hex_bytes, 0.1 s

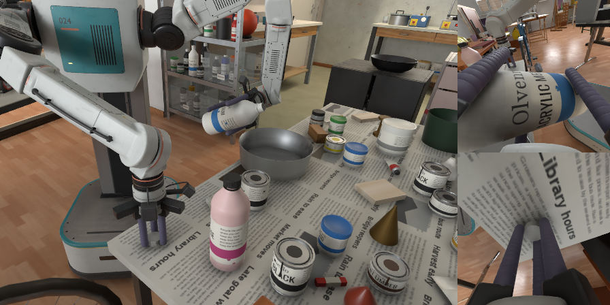R -152 515 503, 0 100 0, 94 0 -33, 32. L -4 350 889, -72 11 -69, -70 -5 72, 107. Camera 1157, 2 48 88, 100 -5 0

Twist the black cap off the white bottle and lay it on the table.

80C7FE8058008008008D181482C73E80E80B75A27C
